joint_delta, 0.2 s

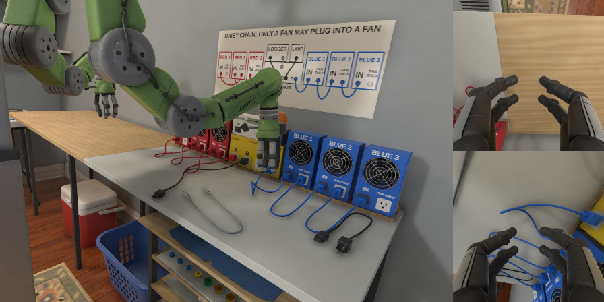R joints 10 5 33 75 118 140 93, 530 -306 99, 5 -13 -99, 94 35 0, 36, tips 18 -26 147, 18 26 146, -18 26 147, -18 -26 147. L joints 44 -26 75 68 124 148 -12, 369 452 156, 9 1 -100, 0 100 1, 34, tips 18 25 147, 18 -25 147, -18 -25 147, -18 25 146. Torso joints 765. Base. Camera -168 -702 344, 74 62 -26, 65 -75 9

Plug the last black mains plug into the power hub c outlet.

R558521483494464534616499t500499500i500500500m500500500r500501500 L500500500500500500500499t500500500i500500500m500499500r500501500 B500500500
